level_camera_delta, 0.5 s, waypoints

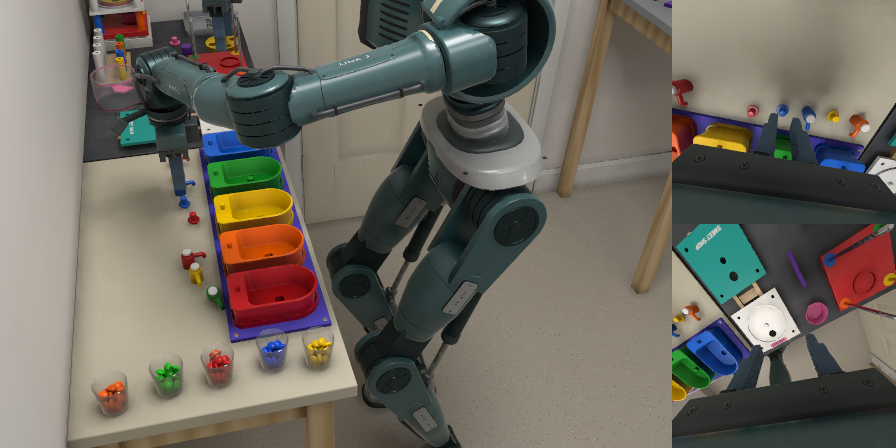R -227 632 1383, 0 100 0, 7 0 100, 60. L -276 739 1044, 0 100 0, -23 0 97, 18. Base. Camera 801, 0 63 78, 100 0 0

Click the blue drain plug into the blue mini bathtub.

R500500500 L502540498500499500500 B500500500
